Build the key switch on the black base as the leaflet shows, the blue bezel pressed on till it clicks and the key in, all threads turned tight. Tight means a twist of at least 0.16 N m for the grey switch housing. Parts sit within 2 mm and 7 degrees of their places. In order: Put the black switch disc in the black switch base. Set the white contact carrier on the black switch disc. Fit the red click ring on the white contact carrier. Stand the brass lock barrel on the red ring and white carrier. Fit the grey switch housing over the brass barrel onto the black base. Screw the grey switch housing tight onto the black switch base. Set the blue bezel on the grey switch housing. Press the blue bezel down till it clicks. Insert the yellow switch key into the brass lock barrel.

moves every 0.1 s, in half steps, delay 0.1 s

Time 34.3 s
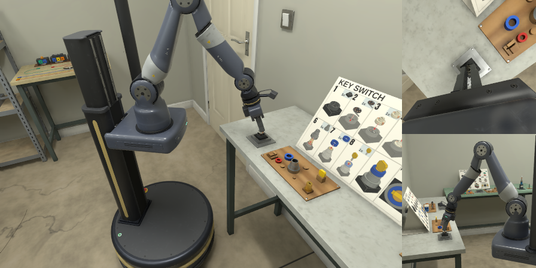C533 R556641467535594498495500400010e487517475

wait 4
R500504500
R500508500
R500508500
R498506499
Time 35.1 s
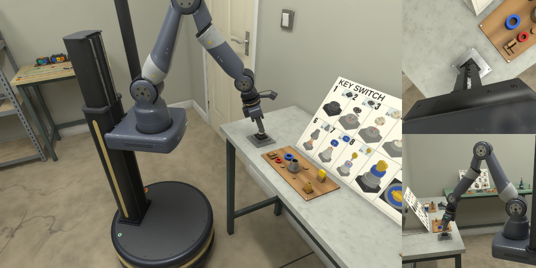C533 R556642467534594498495500400010e489518474

R498506499
R498506499
R498506499
R498506499
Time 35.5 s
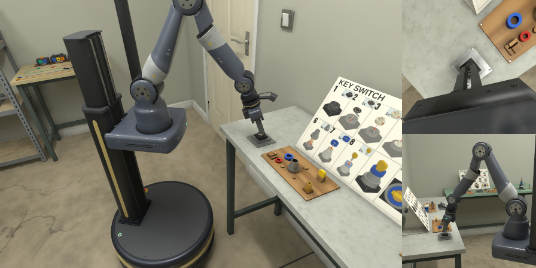C533 R556644467534594498495500400011e490518474

hold
hold
hold
R500498500500500500512
hold
